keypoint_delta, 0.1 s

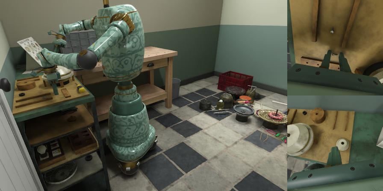R -692 249 1360, -34 82 -46, -81 0 59, 0. L -537 392 954, 0 100 0, -54 0 84, 26. Base. Camera 1237, -2 42 91, 100 5 0

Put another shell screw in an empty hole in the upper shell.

R500500500 L500500500507499488492499511
